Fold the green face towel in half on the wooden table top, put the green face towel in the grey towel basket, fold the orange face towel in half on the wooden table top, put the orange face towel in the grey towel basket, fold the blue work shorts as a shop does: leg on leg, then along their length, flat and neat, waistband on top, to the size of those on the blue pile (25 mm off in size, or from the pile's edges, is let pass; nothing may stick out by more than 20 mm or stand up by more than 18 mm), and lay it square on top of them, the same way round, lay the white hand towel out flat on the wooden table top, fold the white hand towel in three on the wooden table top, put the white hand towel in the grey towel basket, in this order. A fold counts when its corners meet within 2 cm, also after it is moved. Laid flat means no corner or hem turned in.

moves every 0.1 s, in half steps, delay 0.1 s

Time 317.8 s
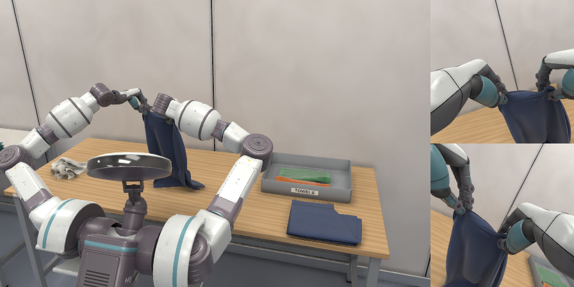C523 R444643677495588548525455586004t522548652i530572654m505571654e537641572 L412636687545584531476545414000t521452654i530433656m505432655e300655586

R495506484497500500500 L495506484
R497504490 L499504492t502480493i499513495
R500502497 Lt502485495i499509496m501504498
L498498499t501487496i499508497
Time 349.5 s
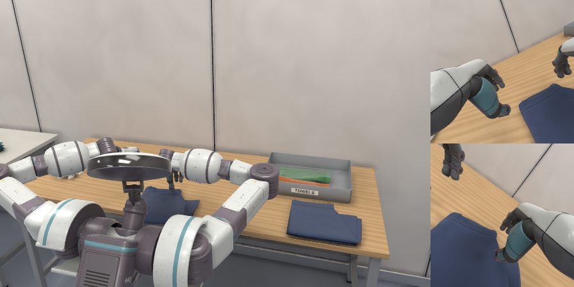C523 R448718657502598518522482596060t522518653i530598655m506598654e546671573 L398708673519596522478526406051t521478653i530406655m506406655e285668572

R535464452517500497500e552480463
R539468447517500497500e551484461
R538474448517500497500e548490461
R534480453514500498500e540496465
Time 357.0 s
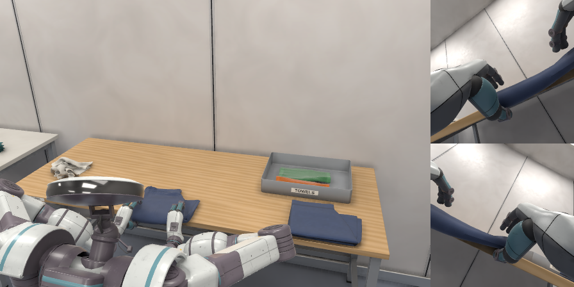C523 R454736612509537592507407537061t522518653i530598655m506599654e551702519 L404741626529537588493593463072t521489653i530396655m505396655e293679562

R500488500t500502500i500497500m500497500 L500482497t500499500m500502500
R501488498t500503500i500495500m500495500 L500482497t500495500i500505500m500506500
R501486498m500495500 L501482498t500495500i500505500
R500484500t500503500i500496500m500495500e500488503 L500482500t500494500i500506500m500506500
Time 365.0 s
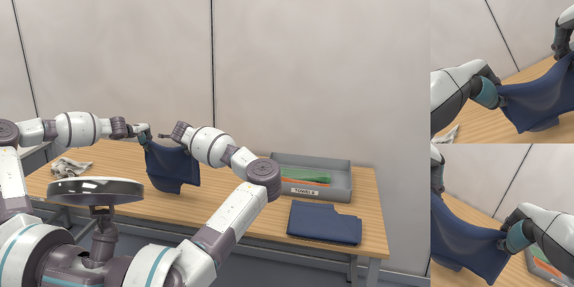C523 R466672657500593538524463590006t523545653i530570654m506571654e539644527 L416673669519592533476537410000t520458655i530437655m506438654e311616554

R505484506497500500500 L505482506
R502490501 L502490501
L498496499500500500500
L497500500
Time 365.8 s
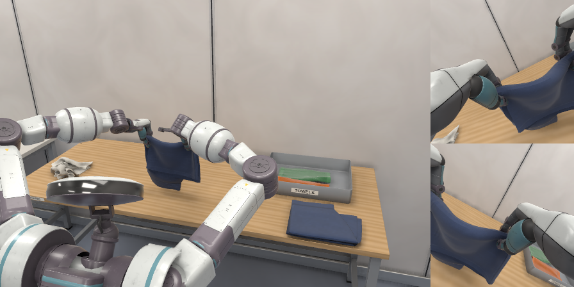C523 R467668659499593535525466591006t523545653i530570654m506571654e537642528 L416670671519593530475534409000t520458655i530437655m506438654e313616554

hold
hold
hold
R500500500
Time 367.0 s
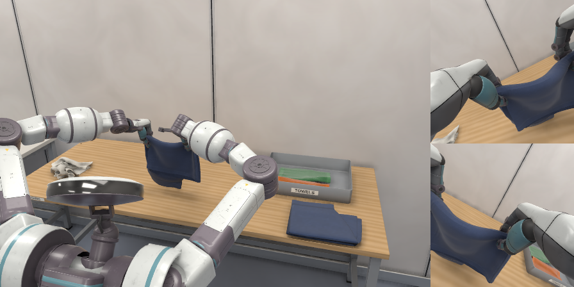C523 R467668659499593536525466591006t523545653i530570654m506571654e537643528 L416670671519593530475534409000t520458655i530437655m506438654e313616554

hold
hold
hold
hold
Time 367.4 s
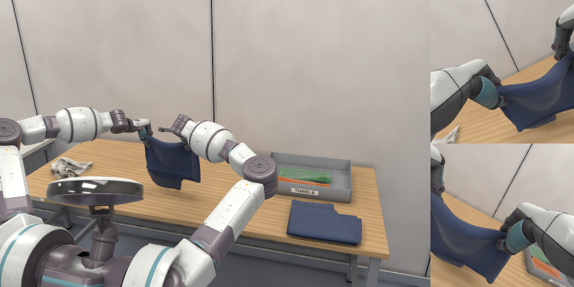C523 R467668659499593536525466591006t523545653i530570654m506571654e537643528 L416670671519593530475534409000t520458655i530437655m506438654e313616554

hold
hold
hold
hold
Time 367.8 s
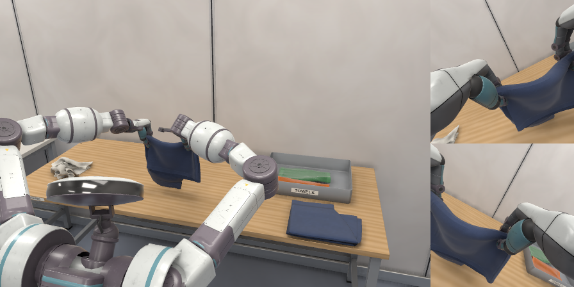C523 R467668659499593536525466591006t523545653i530570654m506571654e537643528 L416670671519593530475534409000t520458655i530437655m506438654e313616554

hold
hold
hold
hold
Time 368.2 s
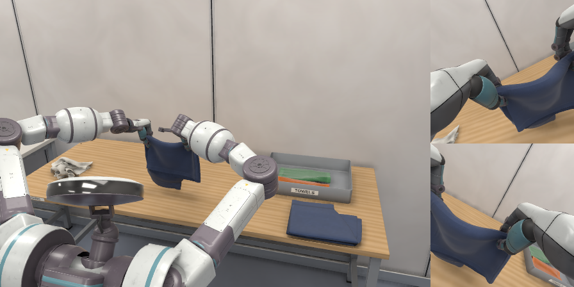C523 R467668659499593536525466591006t523545653i530570654m506571654e537643528 L416670671519593530475534409000t520458655i530437655m506438654e313616554

B500499500
B500497500
B501495500
B501493500
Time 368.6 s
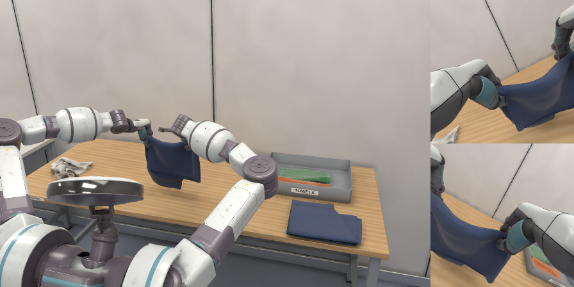C523 R467668659499593535525466591006t523545653i530570654m506571654e537643528 L416670671519593530475534409000t520458655i530437655m506438654e314616554

B501490500
B501488500
B501486500
B502484500
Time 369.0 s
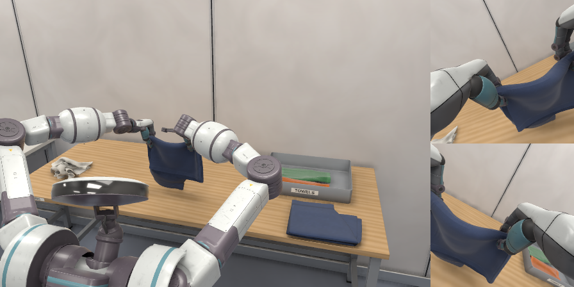C523 R471668658499593535525466591006t523545653i530570654m506571654e541643527 L420670670519593530475534409000t520458655i530437655m506438654e317616554

B502482500
B502481500
B502479500
B502476500
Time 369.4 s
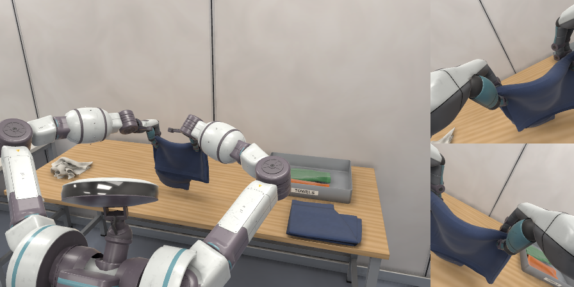C523 R478668657499593535525466591006t523545653i530570654m506571654e548643526 L427670669519593530475534409000t520458655i530437655m506438654e325616552

B502474500
B503473500
B503472500
B503470500
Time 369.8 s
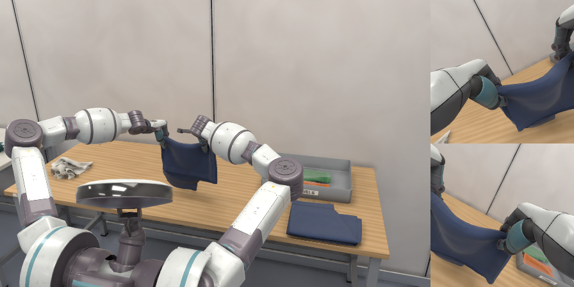C523 R488668655499593536525466591006t523545653i530570654m506571654e559643524 L438669667519593530475534409000t520458655i530437655m506438654e335616550

B503468500
B504467500
B504465500
B503464500
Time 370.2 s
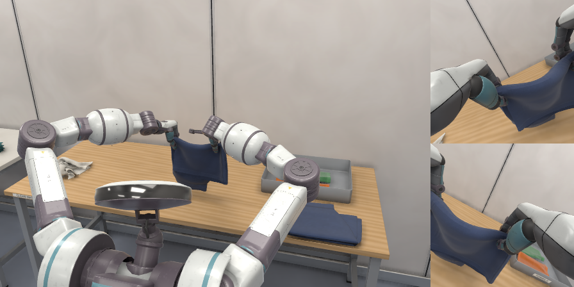C523 R501668653499593536525466591006t523545653i530570654m506571654e571643522 L450670665519593530475534409000t520458655i530437655m506438654e348616548

B503463500
B504462500
B504461500
B504460500
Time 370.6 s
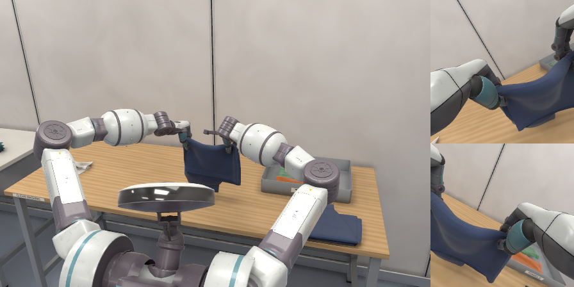C523 R516668650499593536525466591006t523545653i530570654m506571654e587643519 L466670662519593530475534409000t520458655i530437655m506438654e363616545

B504460500
B504459500
B504459500
B504458500
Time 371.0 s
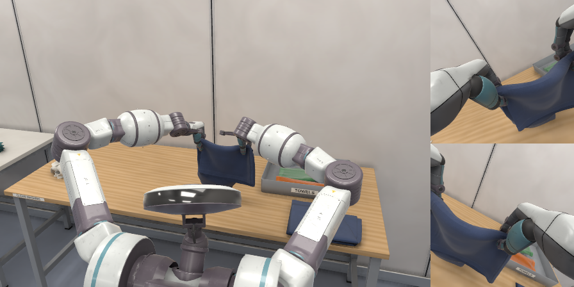C523 R533668647499593536525466591006t523545653i530570654m506571654e603643516 L482670659519593530475534409000t520458655i530437655m506438654e379616542

B504458500
B504457500
B505457500
B505457500
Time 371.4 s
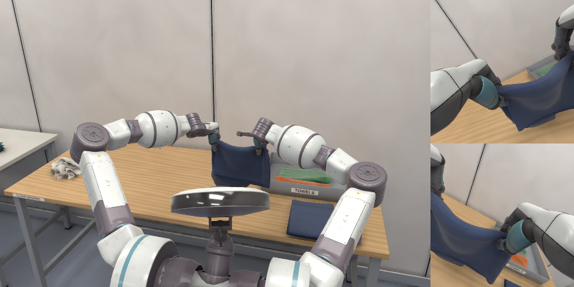C523 R550668644499593536525466591006t523545653i530570654m506571654e621643513 L500670656519593530475534409000t520458655i530437655m506438654e397616539

B504458500
B504458500
B504459500
B504459500
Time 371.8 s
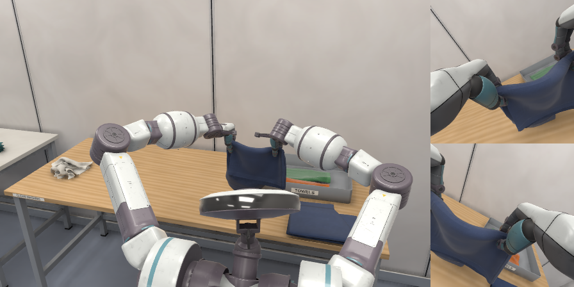C523 R568669641499593535525466591006t523545653i530570654m506571654e638643510 L517670653519593530475534409000t520458655i530437655m506438654e414616536

B504459500
B504460500
B504461500
B504462500
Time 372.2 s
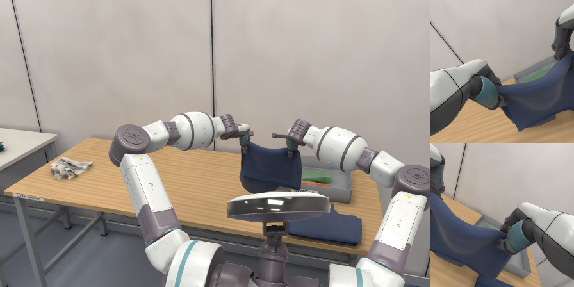C523 R585668637499593536525466591006t523545653i530570654m506571654e655643507 L534670650519593530475534409000t520458655i530437655m506438654e431616533

L498498499 B504463500
B503464500
B503465500
B503466500
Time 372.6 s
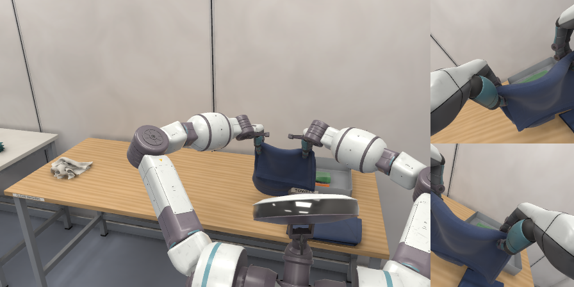C523 R600668635499593536525466591006t523545653i530570654m506571654e670643504 L550670647519593530475534409000t520458655i530437655m506438654e447615530

B503468500
B503470500
B503471500
B503473500
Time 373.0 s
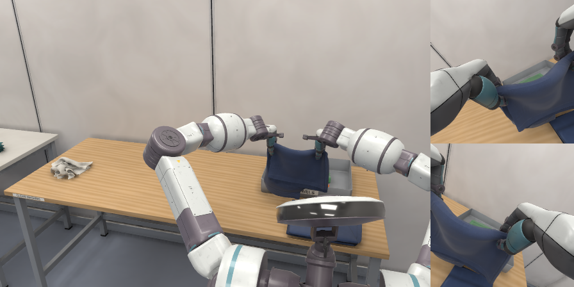C523 R614668632499593536525466591006t523545653i530570654m506571654e684643502 L563669644519593530475534409000t520458655i530437655m506438654e460616528

B503474500
B503476500
B502478500
B502480500
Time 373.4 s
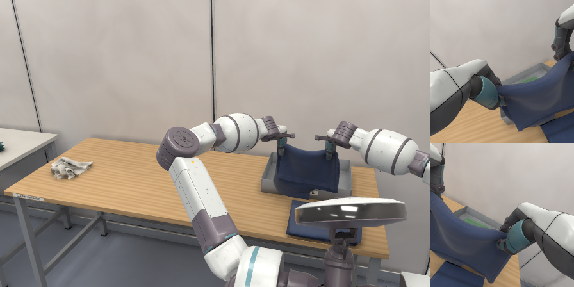C523 R625668630499593536525466591006t523545653i530570654m506571654e695643500 L574669643519593530475534409000t520458655i530437655m506438654e471616526

B502482500
B502484500
B501486500
B501488500
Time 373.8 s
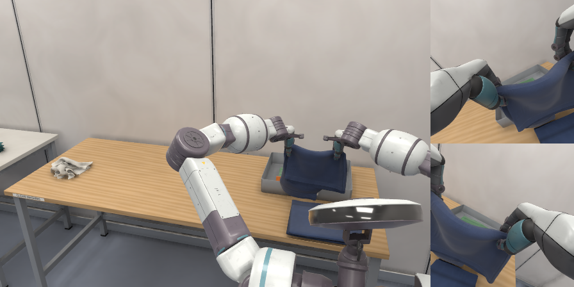C523 R632668629499593536525466591006t523545653i530570654m506571654e702643498 L581669641519593530475534409000t520458655i530437655m506438654e478615525

B501490500
B501492500
B500494500
hold
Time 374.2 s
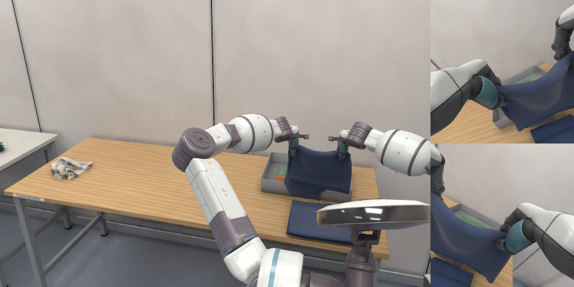C523 R636668628499593536525466591006t523545653i530570654m506571654e707643498 L586669640519593530475534409000t520458655i530437655m506438654e483616524

hold
hold
hold
hold
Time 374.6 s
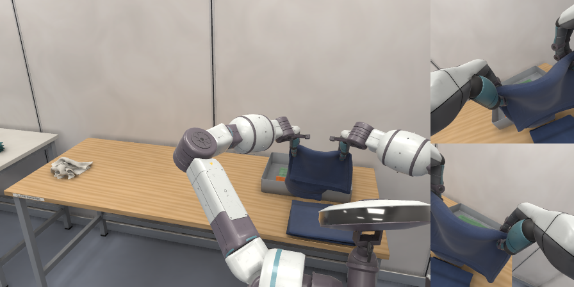C523 R637668628499593536525466591006t523545653i530570654m506571654e707643497 L586669640519593530475534409000t520458655i530437655m506438654e483615523

hold
hold
hold
hold
